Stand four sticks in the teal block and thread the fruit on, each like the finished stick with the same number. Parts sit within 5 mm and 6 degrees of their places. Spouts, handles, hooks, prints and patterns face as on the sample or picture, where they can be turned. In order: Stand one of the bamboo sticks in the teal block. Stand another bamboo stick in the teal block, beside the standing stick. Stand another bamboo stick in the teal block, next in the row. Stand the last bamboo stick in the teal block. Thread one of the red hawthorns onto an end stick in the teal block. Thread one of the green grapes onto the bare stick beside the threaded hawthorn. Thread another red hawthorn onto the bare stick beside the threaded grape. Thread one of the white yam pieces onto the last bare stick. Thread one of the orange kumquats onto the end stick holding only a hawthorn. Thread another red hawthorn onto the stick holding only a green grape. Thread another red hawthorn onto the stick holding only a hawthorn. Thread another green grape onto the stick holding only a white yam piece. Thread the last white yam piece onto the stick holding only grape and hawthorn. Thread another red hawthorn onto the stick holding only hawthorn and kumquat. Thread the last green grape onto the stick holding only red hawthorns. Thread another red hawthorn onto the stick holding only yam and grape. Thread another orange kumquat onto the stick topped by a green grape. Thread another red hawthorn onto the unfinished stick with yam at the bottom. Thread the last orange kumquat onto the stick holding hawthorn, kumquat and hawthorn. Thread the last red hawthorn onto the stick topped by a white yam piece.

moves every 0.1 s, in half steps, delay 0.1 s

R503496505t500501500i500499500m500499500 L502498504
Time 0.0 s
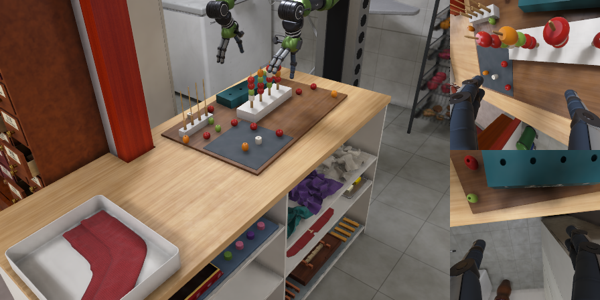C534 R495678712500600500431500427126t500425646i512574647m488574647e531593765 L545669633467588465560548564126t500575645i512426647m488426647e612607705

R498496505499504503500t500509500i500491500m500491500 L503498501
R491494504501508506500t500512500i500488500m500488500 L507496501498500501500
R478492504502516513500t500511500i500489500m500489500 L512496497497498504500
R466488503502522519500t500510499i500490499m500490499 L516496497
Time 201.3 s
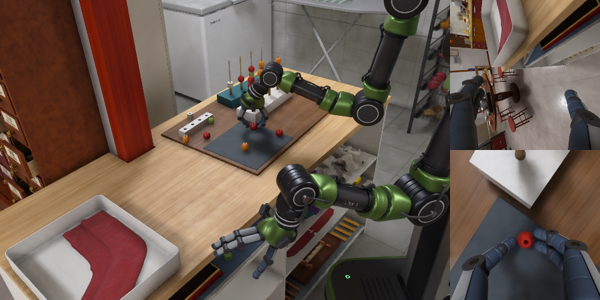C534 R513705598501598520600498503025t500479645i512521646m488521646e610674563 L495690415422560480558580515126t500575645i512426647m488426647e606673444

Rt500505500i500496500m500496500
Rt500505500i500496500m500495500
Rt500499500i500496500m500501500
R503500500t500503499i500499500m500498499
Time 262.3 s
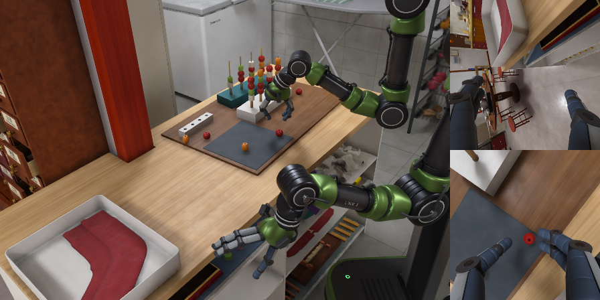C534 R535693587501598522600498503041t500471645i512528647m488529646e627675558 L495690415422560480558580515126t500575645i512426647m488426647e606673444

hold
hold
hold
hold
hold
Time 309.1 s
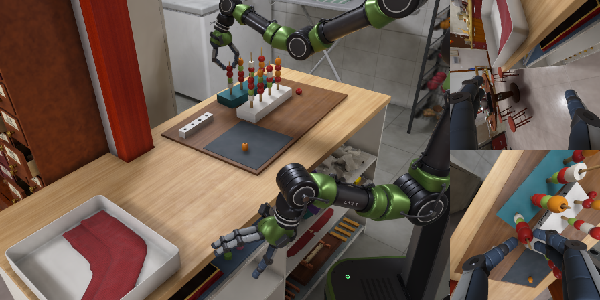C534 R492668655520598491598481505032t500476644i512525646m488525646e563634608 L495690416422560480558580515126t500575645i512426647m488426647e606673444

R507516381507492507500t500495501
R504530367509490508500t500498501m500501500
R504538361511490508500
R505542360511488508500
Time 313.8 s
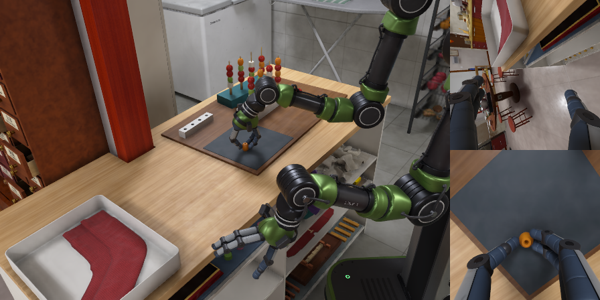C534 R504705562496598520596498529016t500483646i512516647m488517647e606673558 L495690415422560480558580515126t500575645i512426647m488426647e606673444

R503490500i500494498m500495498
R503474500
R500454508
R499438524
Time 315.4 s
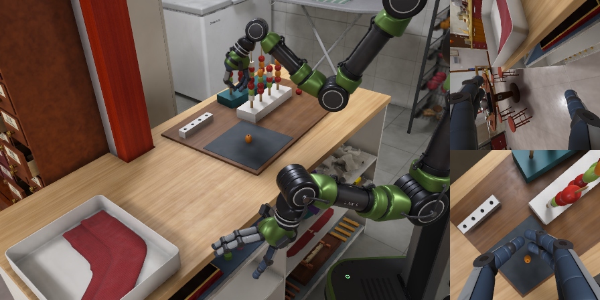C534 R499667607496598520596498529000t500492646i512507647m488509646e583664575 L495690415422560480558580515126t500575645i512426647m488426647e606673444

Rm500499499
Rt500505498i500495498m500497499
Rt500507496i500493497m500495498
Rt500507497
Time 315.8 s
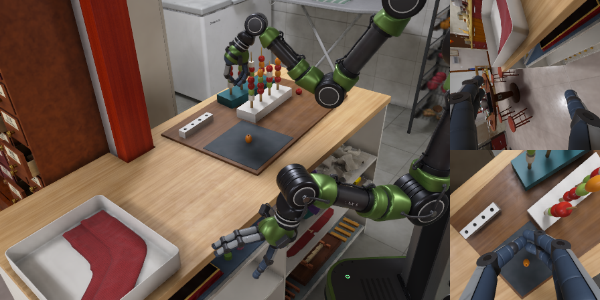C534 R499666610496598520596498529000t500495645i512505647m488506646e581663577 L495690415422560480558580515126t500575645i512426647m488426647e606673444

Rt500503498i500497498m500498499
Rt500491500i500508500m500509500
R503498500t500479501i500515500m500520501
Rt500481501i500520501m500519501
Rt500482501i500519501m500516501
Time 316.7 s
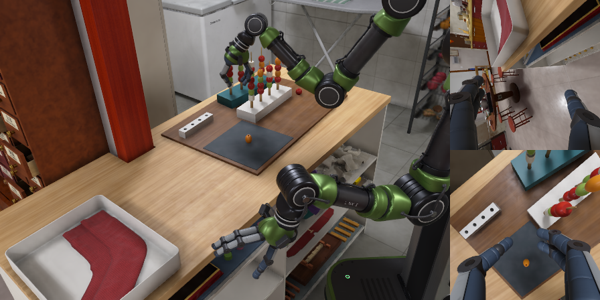C534 R499666610496598520596498529040t500471646i512528647m488528647e581663577 L495690415422560480558580515126t500575645i512426647m488426647e606673444

hold
R504504493
R505512483
R509526465
R515542445
R519558426
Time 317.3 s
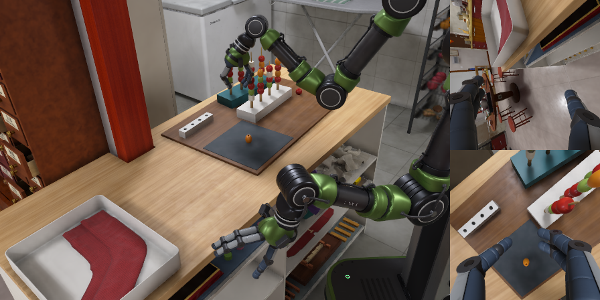C534 R500668607496598520596498529041t500471646i512528647m488528647e585665574 L495690415422560480558580515126t500575645i512426647m488426647e606673444

R523570413
R524576406
R526578402
R526578405
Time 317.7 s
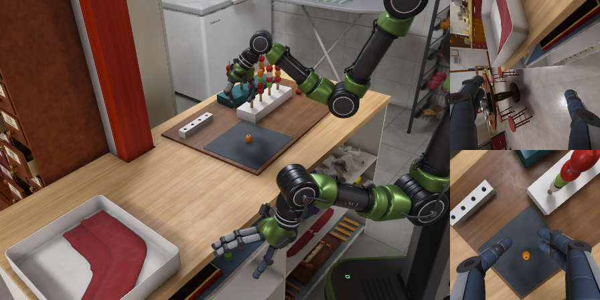C534 R503680593496598521596498529041t500471646i512528647m488528647e595670566 L495690415422560480558580515126t500575645i512426647m488426647e606673444

R524574409
R522566423
R516554440
R511538463
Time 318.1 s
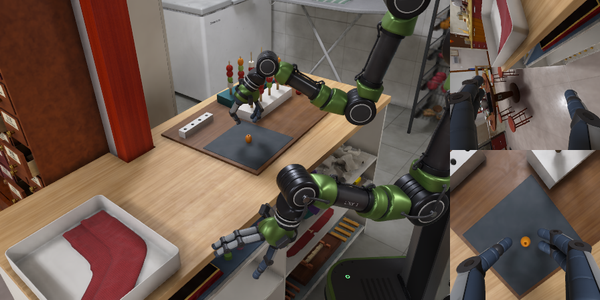C534 R507692578496598521596498529041t500471646i512528647m488528647e605673561 L495690415422560480558580515126t500575645i512426647m488426647e606673444

R507520482
hold
hold
hold
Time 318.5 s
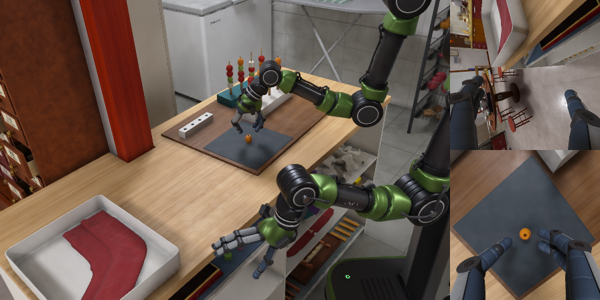C534 R508696575496598521596498529041t500471646i512528647m488528647e607673561 L495690415422560480558580515126t500575645i512426647m488426647e606673444

R501512501t500505500i500495500m500496500
R501524501m500495500
R500538503
R500540503t500504499i500497499
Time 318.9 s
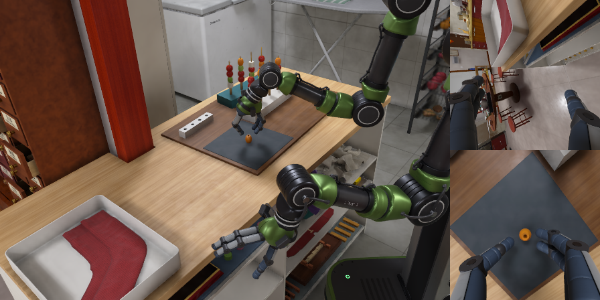C534 R507699575496598520596498529032t500475646i512524647m488524646e608674560 L495690415422560480558580515126t500575645i512426647m488426647e606673444

R501538501t500501500i500499500
R503528500
R503516500
hold
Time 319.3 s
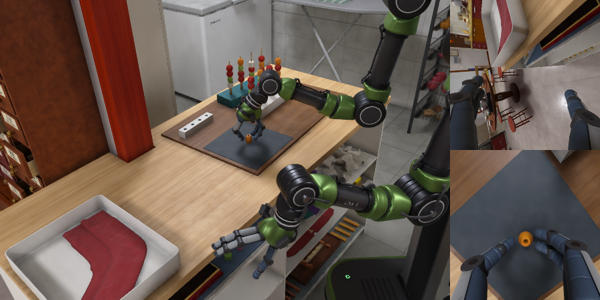C534 R508705575496598520596498529030t500476646i512523647m488524646e609674560 L495690415422560480558580515126t500575645i512426647m488426647e606673444

hold
hold
Rt500505500i500495500m500496500
Ri500494500m500495500
Rt500505500i500494500
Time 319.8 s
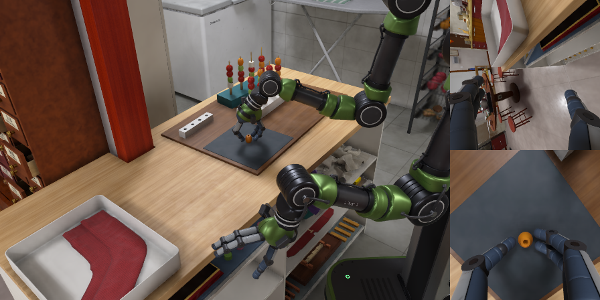C534 R508705575496598520596498529026t500478646i512521647m488522646e610674560 L495690415422560480558580515126t500575645i512426647m488426647e606673444

Rt500505500i500494500m500495500
Rt500505500i500494500m500495500
Rt500501500i500499500m500495500
Rm500495500
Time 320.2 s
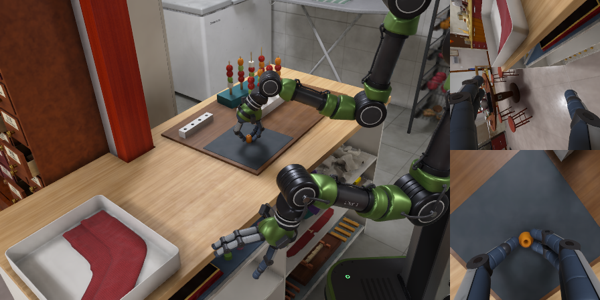C534 R508705575496598520596498529017t500482646i512516648m488516647e610674560 L495690415422560480558580515126t500575645i512426647m488426647e606673444

Rt500504498i500496498m500499499
Rt500508498i500493498m500498499
Rt500508498
R500496500t500506498m500497499
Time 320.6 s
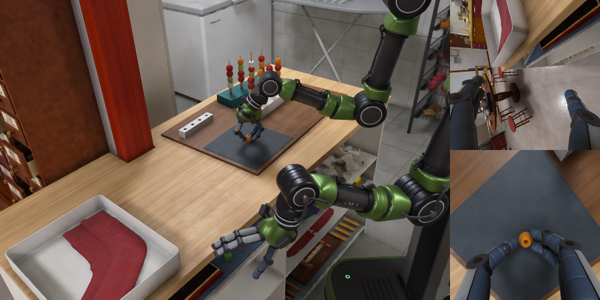C534 R507705575496598520596498529015t500484646i512516647m488516647e610674560 L495690415422560480558580515126t500575645i512426647m488426647e606673444

R500482500
R501464501m500496499
R502442513
R502430530t500506498
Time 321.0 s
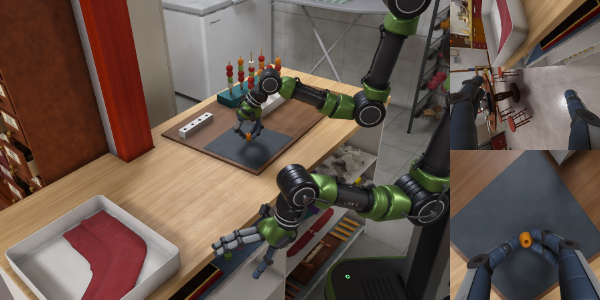C534 R507702575496598520596498529015t500484645i512516647m488516647e609674560 L495690415422560480558580515126t500575645i512426647m488426647e606673444

R502418558
R500412583m500496498
R494408600i500493498
R490408608
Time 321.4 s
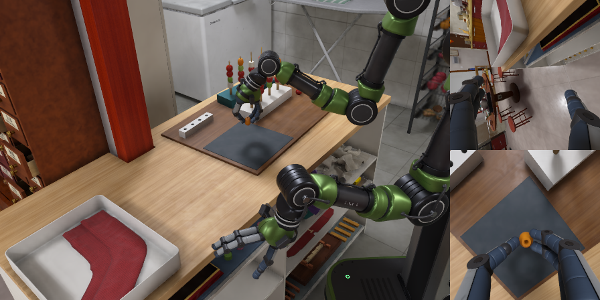C534 R507686587495598520596499529015t500484645i512516647m488516646e601672564 L495690415422560480558580515126t500575645i512426647m488426647e606673444

R486408609
R481406608t500507498
R479406608
R479408608m500496499
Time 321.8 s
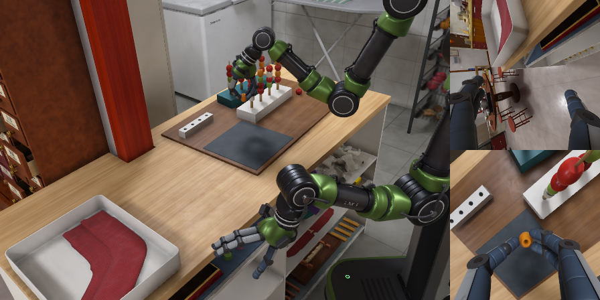C534 R504671605496598520596498529014t500484645i512515647m488516646e588667573 L495690415422560480558580515126t500575645i512426647m488426647e606673444

R484416613
R494424620i500493497
R509436626i500492497m500495498
R521448630
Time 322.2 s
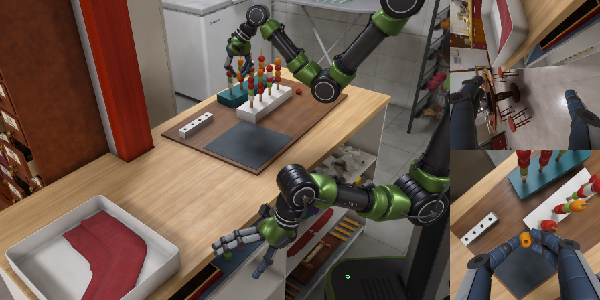C534 R502658625496598520596498529014t500484646i512515647m488516646e578659585 L495690415422560480558580515126t500575645i512426647m488426647e606673444

R534462631
R541472632
R550478632
R552482632
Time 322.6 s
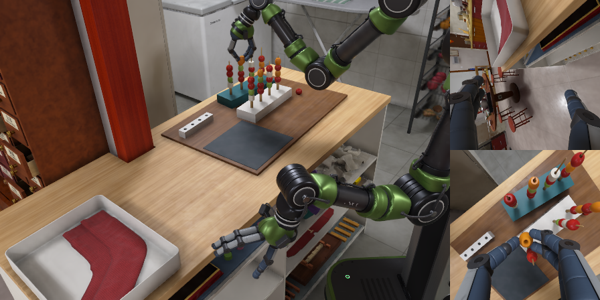C534 R508653647496598520596498529014t500484646i512515647m488515646e577653598 L495690415422560480558580515126t500575645i512426647m488426647e606673444

R555488629
R557492628
R558498624
R558500615
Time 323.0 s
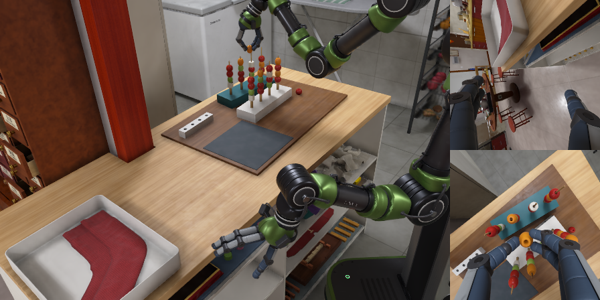C534 R517652669496598520596498529014t500484646i512515647m488515646e581648610 L495690416422560480558580515126t500575645i512426647m488426647e606673444

R549502596
R539500572
R525498541
hold
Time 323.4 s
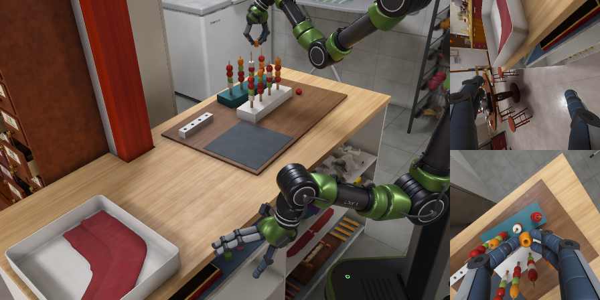C534 R523652683496598520596498529014t500484646i512515647m488515646e583644616 L495690416422560480558580515126t500575645i512426647m488426647e606673444

hold
R501496499
hold
hold
R507498507
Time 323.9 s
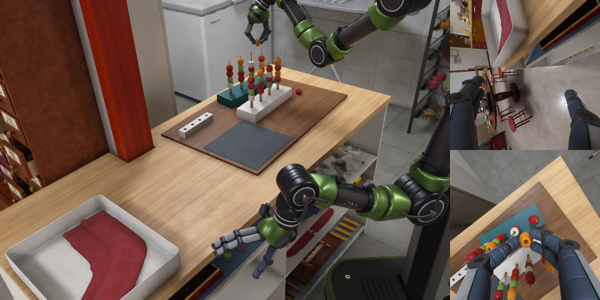C534 R524652684496598520596498529014t500484646i512515647m488515646e584644617 L495690416422560480558580515126t500575645i512426647m488426647e606673444

R513500518
R520502531
R524506538
R524508535
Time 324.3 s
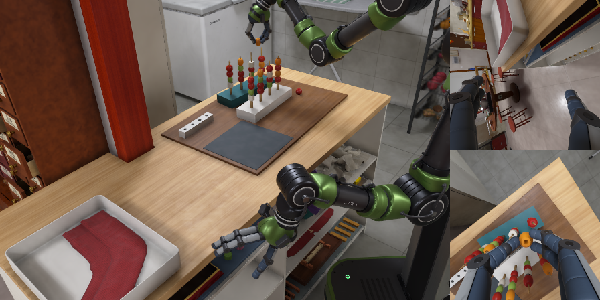C534 R525653687496598520596498529014t500484646i512515647m488515646e585643618 L495690416422560480558580515126t500575645i512426647m488426647e606673444

R519512527
R512512517
R506514506
R503514500
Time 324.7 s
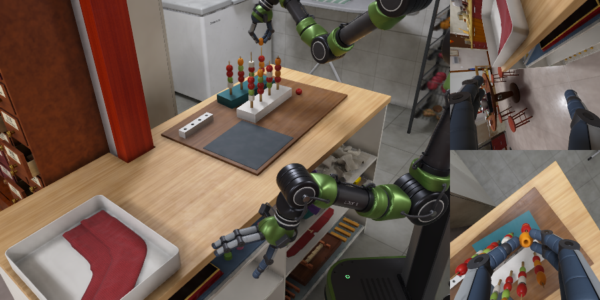C534 R528655692496598520596498529014t500484646i512515647m488515646e586642621 L495690416422560480558580515126t500575645i512426647m488426647e606673444

R503516497
R503518497
R503522497
R503528497
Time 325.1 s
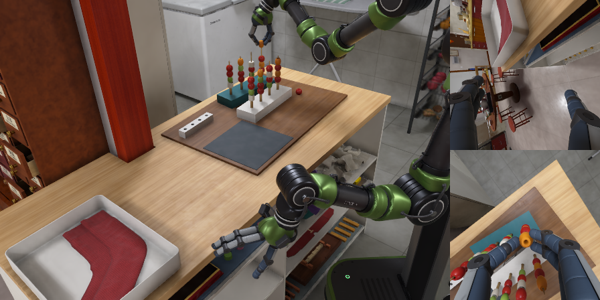C534 R528658692496598520596498529014t500484646i512515647m488515646e587643620 L495690416422560480558580515126t500575645i512426647m488426647e606673444

R501534499
R501540499
R501540499
R503536497
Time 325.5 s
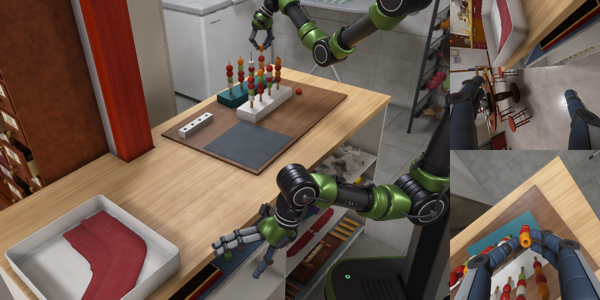C534 R528664692496598520596498529014t500484646i512515647m488515646e588645618 L495690416422560480558580515126t500575645i512426647m488426647e606673444

R503526497
R503516497
hold
hold
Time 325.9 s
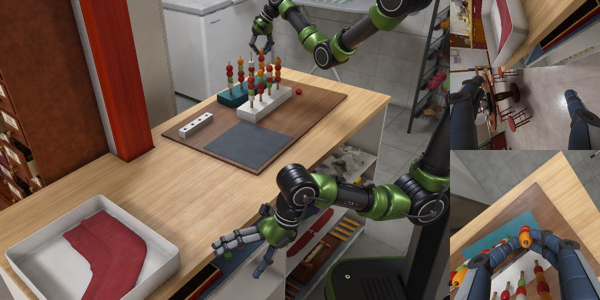C534 R528668692496598521596498529014t500484646i512515647m488515646e589646617 L495690415422560480558580515126t500575645i512426647m488426647e606673444

hold
hold
R501502499499500501500t500504499i500497499m500498500
R501500499t500501500i500500501m500500501
R503498500t500498500i500501500m500501500
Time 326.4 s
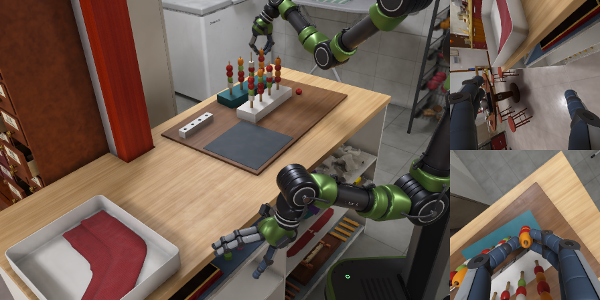C534 R528668692495598520596499529015t500484646i512516647m488516646e589646617 L495690415422560480558580515126t500575645i512426647m488426647e606673444

R504496499500502500500t500497500i500502500m500503500
R511490489500504500500t500496499i500503499m500504499
R522484477500510500500t500492500i500509500m500509500
R541478459500518500500t500489500i500512500m500510501
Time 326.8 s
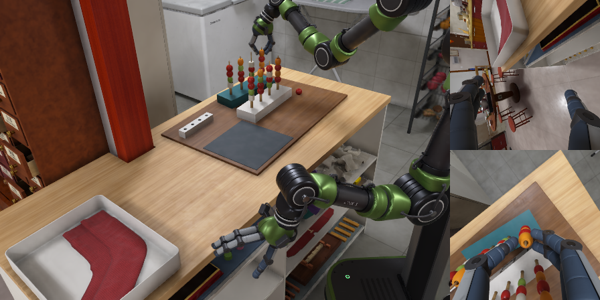C534 R529668692495598520596499528021t500480645i512518647m488519646e589646617 L495690416422560480558580515126t500575645i512426647m488426647e606673444

R562480443500526500500i500509500m500508501
R577492435500534500500t500495500
R587510437500540500500t500499500
R593528448499544499500
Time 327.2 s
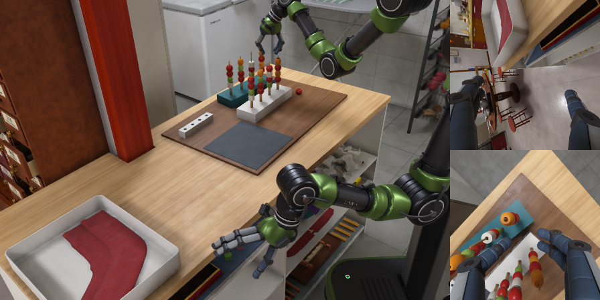C534 R541666682499598521600499510040t500470646i512528647m488527647e595656608 L495690415422560480558580515126t500575645i512426647m488426647e606673444

R594540464499546499500m500501500
R593550476499546499500
R586560483500544500500
R578572481500544500500
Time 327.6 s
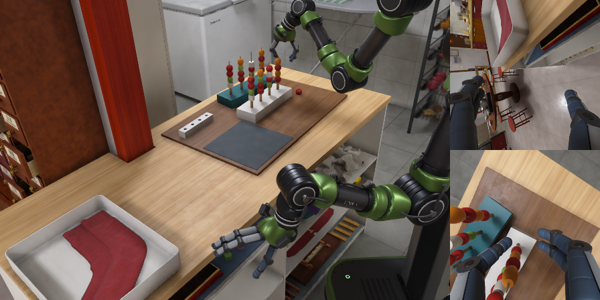C534 R556674677505598520599499483041t500470646i512528647m488528647e604665597 L495690416422560480558580515126t500575645i512426647m488426647e606673444

R566584475500544500500
R552592467500542500500
R539594466501538499500
R527580470501528499500
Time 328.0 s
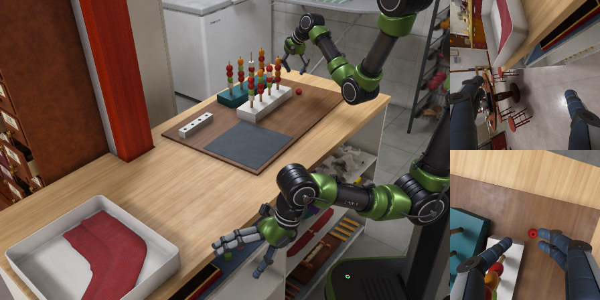C534 R565686673508598518593499462041t500470646i512528647m488528647e609669588 L495690416422560480558580515126t500575645i512426647m488426647e606673444

R520562477501518499500
R511536486500510500500
hold
R503504497
